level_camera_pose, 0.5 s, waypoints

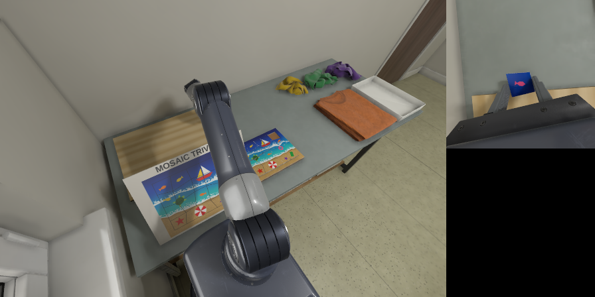R -62 725 768, 28 93 24, 63 1 -78, 49. Base. Head -29 53. Camera 1590, 0 80 60, 100 0 0
R485681442528593524563501422049 B500500500 E500500

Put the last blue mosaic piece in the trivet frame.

R524680430536593495484500401044
